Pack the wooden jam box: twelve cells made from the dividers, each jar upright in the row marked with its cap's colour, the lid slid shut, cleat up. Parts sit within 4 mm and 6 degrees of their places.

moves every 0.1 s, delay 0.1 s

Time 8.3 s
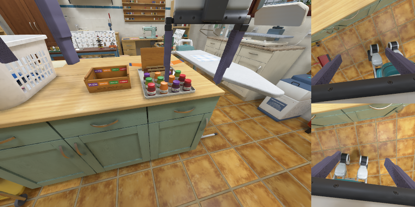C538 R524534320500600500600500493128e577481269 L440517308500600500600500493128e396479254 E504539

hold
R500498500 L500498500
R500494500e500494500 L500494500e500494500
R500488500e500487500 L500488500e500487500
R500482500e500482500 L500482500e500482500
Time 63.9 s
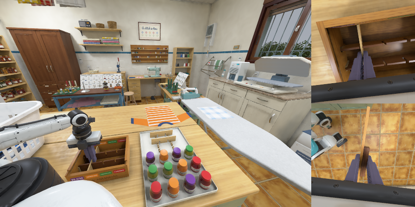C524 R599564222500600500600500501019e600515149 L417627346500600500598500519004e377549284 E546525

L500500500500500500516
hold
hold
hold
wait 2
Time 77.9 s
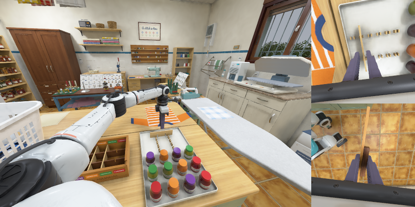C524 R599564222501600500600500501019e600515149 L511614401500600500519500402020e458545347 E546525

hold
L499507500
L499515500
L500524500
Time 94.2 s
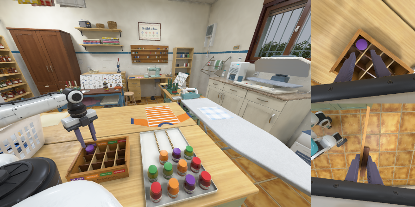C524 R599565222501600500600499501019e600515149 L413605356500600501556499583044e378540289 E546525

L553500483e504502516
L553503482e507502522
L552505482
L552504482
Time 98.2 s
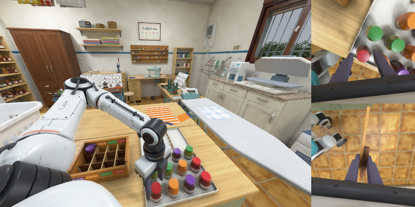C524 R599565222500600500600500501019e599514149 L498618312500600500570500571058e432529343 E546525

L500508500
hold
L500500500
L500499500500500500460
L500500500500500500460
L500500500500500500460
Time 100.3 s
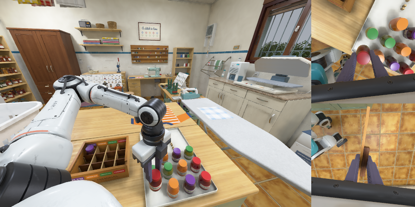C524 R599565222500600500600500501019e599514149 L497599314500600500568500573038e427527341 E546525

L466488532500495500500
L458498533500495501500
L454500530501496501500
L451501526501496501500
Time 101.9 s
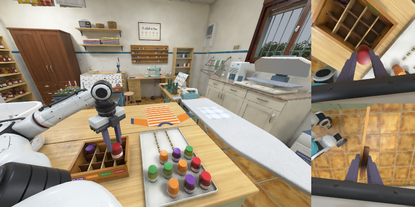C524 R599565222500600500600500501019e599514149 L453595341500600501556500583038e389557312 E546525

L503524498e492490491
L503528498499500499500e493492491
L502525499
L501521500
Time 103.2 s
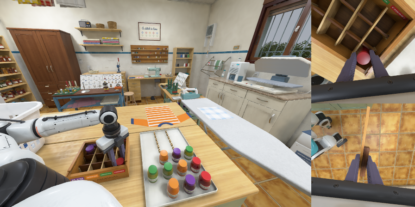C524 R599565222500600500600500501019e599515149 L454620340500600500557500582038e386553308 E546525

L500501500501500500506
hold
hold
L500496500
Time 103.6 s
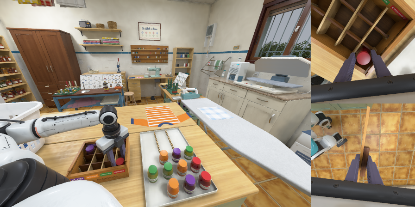C524 R599565222500600500600500501019e600515149 L454620340500600500557500582046e386553308 E546525

L500488500e502504501
L500474501500501500500e503505503
L501460503500505500500
L513463505500510500514
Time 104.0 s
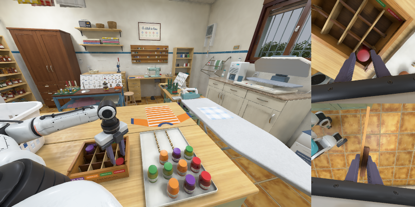C524 R599565222500600500600500501019e600514149 L454612340500600500558499582044e386554308 E546525

L533480508499514500500
L548495511499515501500
L553503512500515501500
L554505512500515500500
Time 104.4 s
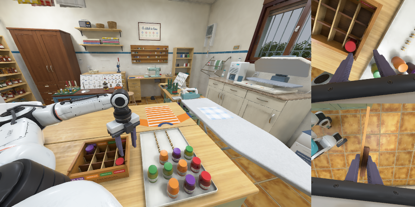C524 R599565222501600500600499501019e599514149 L469604344500600500573500568058e395548321 E546525

L554505512500515499500
L555505512500515499500e546483530
L555505512501515499500e550484526
L555504513501515499500e550486521
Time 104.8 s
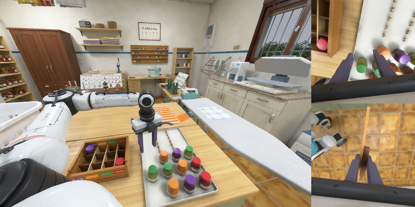C524 R599565222501600500600499501019e599514149 L493606349499600499587501550058e416540337 E546525

L554505512500515499500
L554505513500514499500
L553505513501514499500
L545504510501512498500
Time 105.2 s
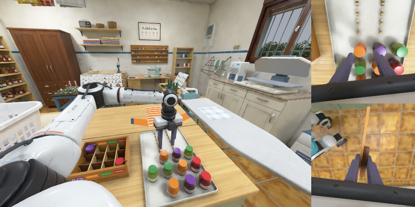C524 R599565222501600500600499501019e599514149 L516608354499600499595501530058e440535345 E546525

L531503507501509498500
L517502505501505499500
hold
L502500501
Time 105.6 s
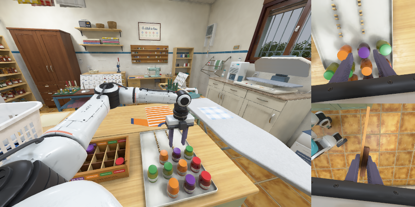C524 R599565222501600500600499501019e599514149 L528609356500600500598500519058e454535346 E546525

L500500500
hold
L500503500
L500507500
L500514501
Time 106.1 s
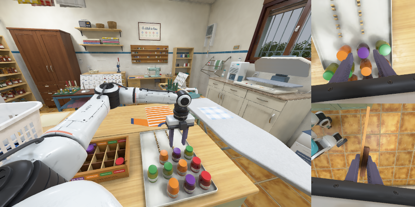C524 R599565222500600500600500501019e599514149 L528610356500600500598500519058e454536347 E546525

L500522501
L500523500
L500517500e501502500
L500510500e501500500
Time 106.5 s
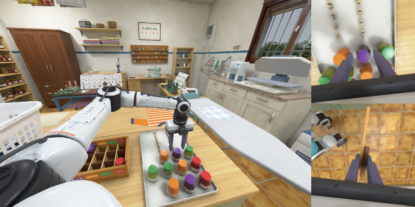C524 R599565222500600500600500501019e599514149 L528618356500600500598500519058e455539347 E546525

hold
hold
hold
L500500500500501500460
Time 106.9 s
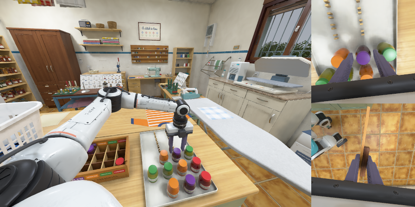C524 R599565222501600500600499501019e599514149 L529620356500600500598500519058e455539347 E546525

L500500500500501500460
L500500500500500500460
L500500500500499500460
L499500500500500500490
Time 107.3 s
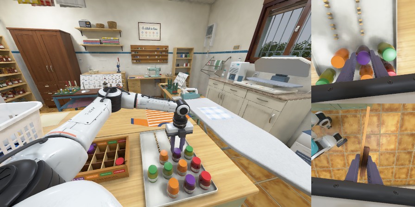C524 R599565222500600500600500501019e599514149 L529620356500600500598500518039e455539347 E546525

L499500500500500500490
L500495500500500500490
L500487500
L501474500500501500500
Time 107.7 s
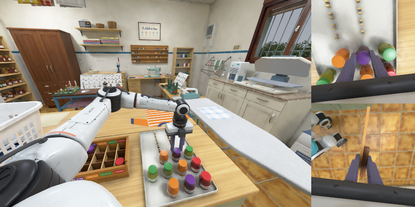C524 R599565222500600500600500501019e599514149 L528619356500600500598500519038e455539347 E546525

L500459500500502500500
L496450499500505500500
L487451497500508500500e487481497
L473463494500510500500e473485496
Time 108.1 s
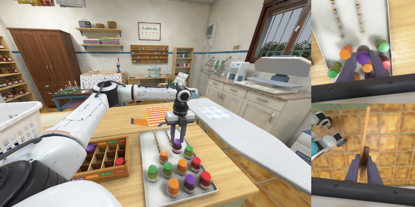C524 R599565222500600500600500501019e599514149 L527601356501600500599499513038e453534346 E546525

L458480491499511501500
L449493490499511501500
L446498489499510500500
L445500488500509500500
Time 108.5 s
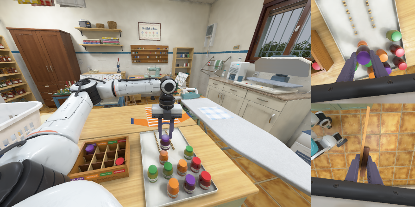C524 R599565222500600500600500501019e599514149 L509593352501600500600499497038e437531344 E546525

L446501488500509501500
L446501489499509501500
L446501489499509501500
L445501488499509501500
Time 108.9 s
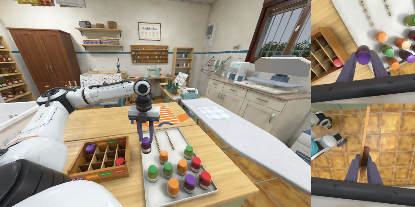C524 R599565222500600500600500501019e599514149 L485594348501600500599499483038e414538336 E546525

L445501488500510501500
L446501489500510501500
L446501489499509501500e467525460
L446501489499509501500e469522456
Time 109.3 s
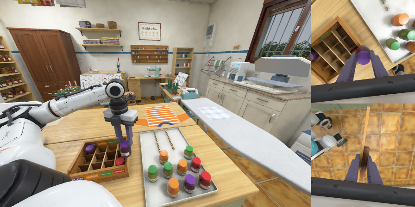C524 R599565222500600500600500501019e599514149 L462594343501600500595499469038e395548321 E546525

L445501488500509501500e472511451
L444501488500509501500e472501445
L445500488500510501500e477492444
L446500489500509501500e481484442
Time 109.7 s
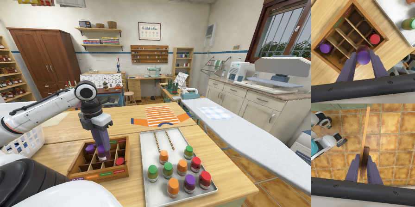C524 R599565222500600500600500501019e600514149 L438594338501600500590499456038e382554299 E546525

L448500490500509501500e487478445
L456500491500508501500e493476455
L469499494500505501500e496484469
L482500497500503501500e499491483
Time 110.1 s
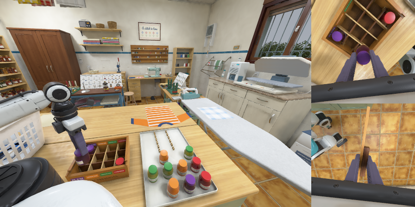C524 R599565222501600500600499501019e600515149 L418595334501600500584499445038e376546276 E546525

L493500499e499498493
hold
hold
hold
L500508499
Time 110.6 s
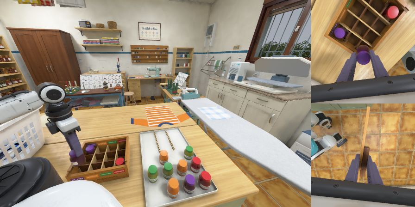C524 R599565222500600500600500501019e599514149 L415595334500600500582500443038e375544272 E546525

L499517498
L498524497
L498527497
L499525498e500507493
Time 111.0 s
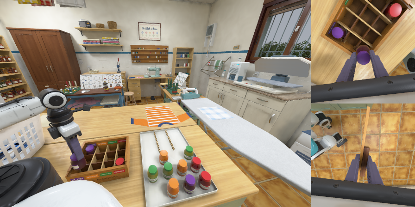C524 R599565222500600500600500501019e599514149 L414601333500600500583500444038e375545270 E546525

L500522499
L500523500
L499526500
L499522500
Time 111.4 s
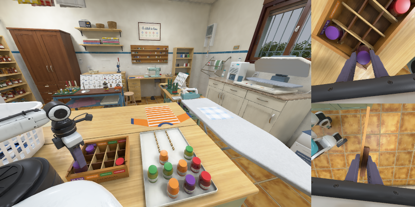C524 R599565222501600500600499501019e599514149 L414613332500600500583500444038e375547268 E546525

L500515500e500506499
L501507499
L500502500
hold
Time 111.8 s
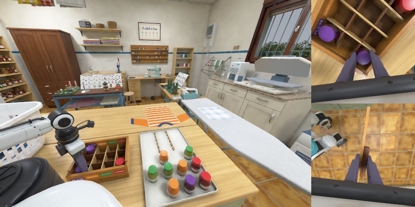C524 R599565222501600500600499501019e600515149 L414620332500600500583500444038e375549268 E546525

hold
L500500500
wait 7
L500500500500500500510
L500500500500500500506
hold
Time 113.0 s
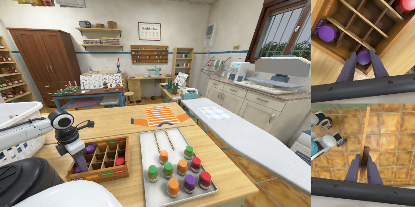C524 R599565222500600500600500501019e599515149 L414620332500600500583500444038e375549268 E546525

hold
hold
hold
hold
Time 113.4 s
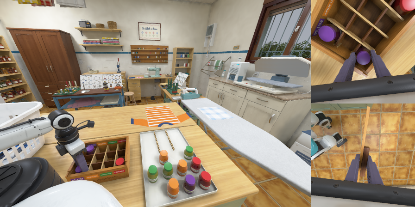C524 R599565222500600500600500501019e599515149 L414620332500600500583500444044e375549268 E546525

hold
L500498500
L500492500
L501483500
L502468502
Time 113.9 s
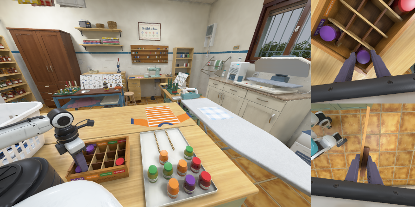C524 R599565222501600500600499501019e600515149 L414617332500600500583500444044e375549268 E546525

L509459503e499495510
L527471503e500498524
L545488503e502497538
L553498503e506496548
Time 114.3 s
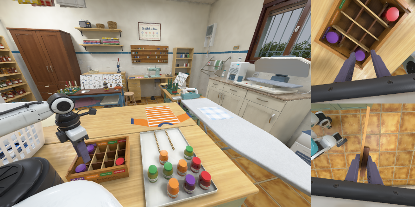C524 R599565222501600500600499501019e600514149 L422604333500600500583500444044e375546273 E546525

L555502503e509497551
L555503503e514498554
L555503503500500499514
L554503502
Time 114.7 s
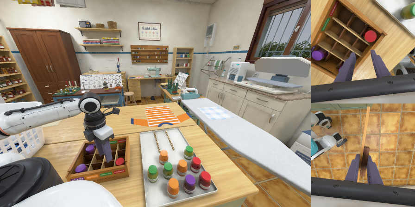C524 R599565222501600500600499501019e599515149 L446605335499600500583501444044e380545295 E546525

L554502502
L555502503
L555503503
L554503502
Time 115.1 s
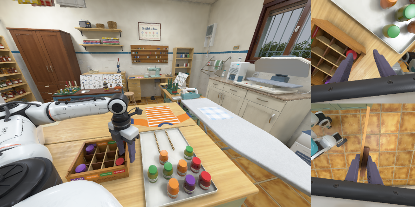C524 R599565222501600500600499501019e599515149 L470606335499600500583500444058e394544320 E546525

L554502502
L554502502
L554503502e552501529
L554503503e553498524
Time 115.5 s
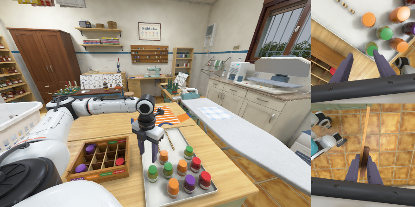C524 R599565222501600500600499501019e599515149 L493607336499600500583500444058e416545338 E546525

L555502503
L555502502
L554503502
L554503503
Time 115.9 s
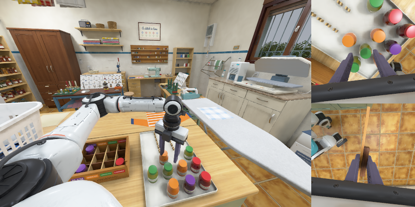C524 R599565222501600499600499501019e599515149 L517608337499600500583500444058e440545346 E546525

L554503503
L553503503
L548502503
L536501503
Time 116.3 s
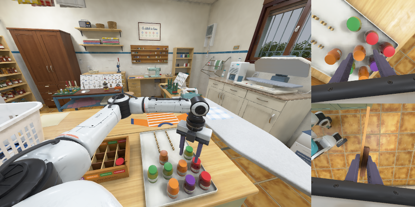C524 R599565222501600499600499501019e599515149 L541610337499600499583500444058e464547346 E546525

L522501502
L510500502
L503500501
hold
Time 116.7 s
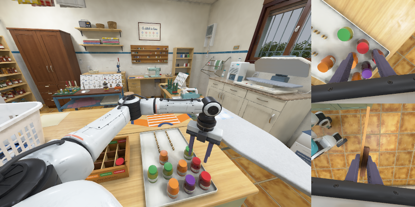C524 R599565222501600500600499501019e599515149 L549610338500600500583500444058e475547344 E546525

hold
L499505501e499497501
L500511501e499501500
L500518501
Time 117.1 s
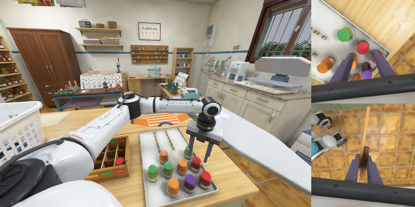C524 R599564222500600500600500501019e599514149 L549611338500600500583500444058e474545344 E546525

L501523500
L500521500
L500513500
L500506500
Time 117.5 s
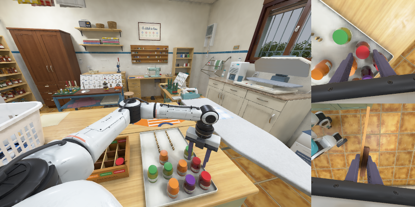C524 R599565222500600500600500501019e599514149 L549620338500600500583500444058e474550344 E546525

hold
hold
L499500500500500500460
L499500500500500500460
L500500500500500500460
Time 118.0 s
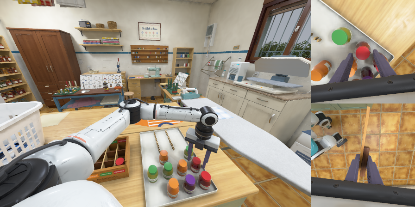C524 R599565222500600500600500501019e599514149 L549621338500600500583500444058e474551344 E546525

hold
hold
L500500500500500500460
L500499500
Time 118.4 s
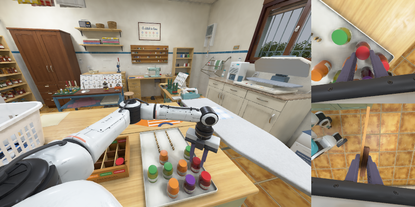C524 R599565222500600500600500501019e599514149 L549621338500600500583500444038e474551344 E546525

L500492500
L500481500
L500466500
L498453500
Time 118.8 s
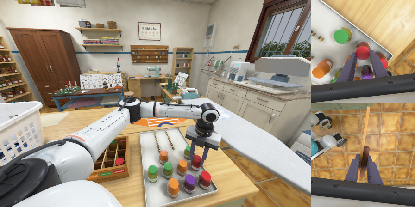C524 R599565222500600500600500501019e599514149 L549615338500600500583500444038e474549344 E546525

L491450502e492477502
L481455505e485477503
L466471509
L453488512
